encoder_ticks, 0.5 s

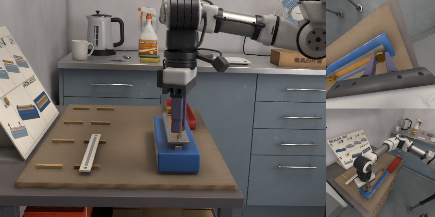R joints -7 98 -88 101 -82 91 -73, 511 429 106, 0 0 -100, -3 100 0, 25. Torso joints 648. Base. Camera 316 1296 349, 25 -94 -23, -96 -26 4
1973,3162,1050,3200,1120,3080,1213,25,648,0,0,2048

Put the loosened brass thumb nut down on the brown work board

1964,3170,1039,3130,1127,3079,1355,19,648,0,0,2048
